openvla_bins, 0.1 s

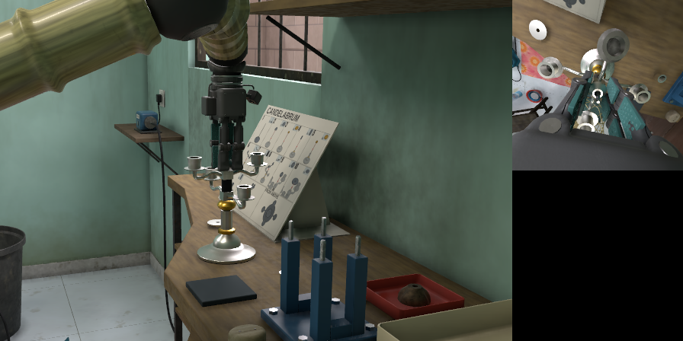R -60 -22 1290, -1 98 20, 40 18 -90, 26. Camera 1259, 1 -98 -20

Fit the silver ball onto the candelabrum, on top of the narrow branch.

128 128 128 128 128 128 101
